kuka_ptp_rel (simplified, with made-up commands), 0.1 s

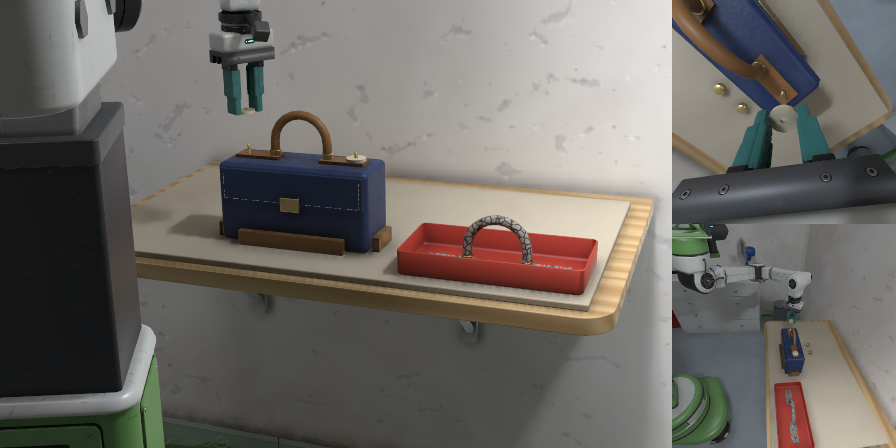R joints -31 80 83 105 -82 -99 -106, 734 -162 232, 0 0 -100, -56 83 0, 30. Torso joints 430. Base. Camera -962 -239 595, 95 -4 -32, -5 -100 -3

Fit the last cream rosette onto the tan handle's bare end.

PTP_REL {A1 -0.19, A2 -0.40, A3 0.32, A4 -0.03, A5 0.31, A6 0.23, A7 -0.13}
GRIP(0.3)
